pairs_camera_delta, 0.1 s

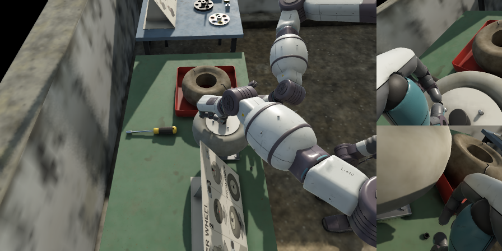R 272 -19 1265, -4 68 73, -75 -50 43, 6, tips 25 39 133, 26 77 135, 9 54 93. L 93 -24 1081, 12 50 86, 85 39 -35, 0, tips 25 -46 134, 28 -70 136, 9 -56 79. Base. Camera 1043, -4 -60 -80

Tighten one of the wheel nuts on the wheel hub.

R: position x=+0 y=+0 z=+0 thumb thumb_x=+0 thumb_y=+0 thumb_z=+0 index index_x=+0 index_y=-1 index_z=+0 middle middle_x=-1 middle_y=+0 middle_z=+0 | L: position x=+0 y=+1 z=+1 thumb thumb_x=+1 thumb_y=-8 thumb_z=-4 index index_x=+1 index_y=+8 index_z=-5 middle middle_x=+0 middle_y=+0 middle_z=+0 | base forward=+0 left=+0 turn_left=+0.0
